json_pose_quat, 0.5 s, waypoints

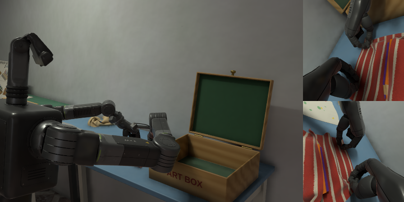R 641 -70 12, 0 0 -100, 71 71 0, 0, tips 17 50 118, 23 55 123, 6 56 122, -10 41 60, -21 40 55. L 646 67 14, 1 0 -100, -71 70 0, 3, tips 15 -39 124, 23 -56 125, 6 -57 125, -10 -40 66, -21 -39 59. Base. Camera -420 -942 615, 75 62 -25, 63 -77 -1
{"right": {"position": [0.641, -0.070, 0.012], "rotation": [0.002, 0.383, 0.924, 0.000], "gripper": 0.000, "thumb": [0.017, 0.050, 0.118], "index": [0.023, 0.055, 0.123], "middle": [0.006, 0.056, 0.122], "ring": [-0.010, 0.041, 0.060], "little": [-0.021, 0.040, 0.055]}, "left": {"position": [0.646, 0.067, 0.014], "rotation": [0.004, -0.385, 0.923, 0.000], "gripper": 0.003, "thumb": [0.015, -0.039, 0.124], "index": [0.023, -0.056, 0.125], "middle": [0.006, -0.057, 0.125], "ring": [-0.010, -0.040, 0.066], "little": [-0.021, -0.039, 0.059]}, "base": [0.000, 0.000, 0.000]}

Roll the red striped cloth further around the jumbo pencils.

{"right": {"position": [0.640, -0.069, 0.010], "rotation": [0.001, 0.383, 0.924, -0.001], "thumb": [0.018, 0.062, 0.113], "index": [0.021, 0.047, 0.120], "middle": [0.006, 0.047, 0.119], "ring": [-0.010, 0.042, 0.056], "little": [-0.021, 0.041, 0.052]}, "left": {"position": [0.644, 0.066, 0.011], "rotation": [0.002, -0.385, 0.923, 0.002], "gripper": 0.000, "thumb": [0.015, -0.045, 0.124], "index": [0.024, -0.048, 0.125], "middle": [0.006, -0.048, 0.125]}}
